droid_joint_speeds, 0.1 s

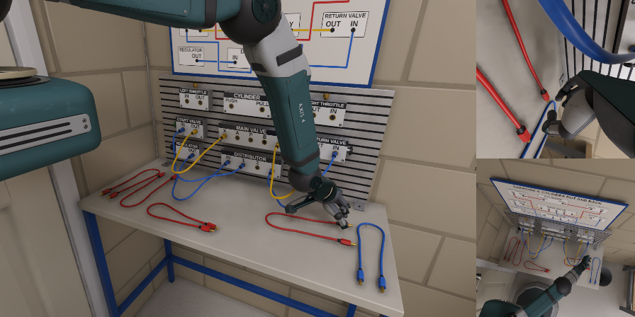R joints 34 85 74 -31 -55, 600 -392 33, 7 -64 -76, 99 11 -1, 13, tips 18 28 106, 18 66 107, 6 44 74. Torso joints 787. Camera -59 -391 466, 81 43 -39, 47 -88 2

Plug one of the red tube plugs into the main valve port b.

[-0.04, 0.15, -0.25, 0.10, 0.00, 0.87, 0.000, 0.000, 0.000, 0.000, 0.000, 0.000, 0.000, 0.000, 0.000, -0.001]
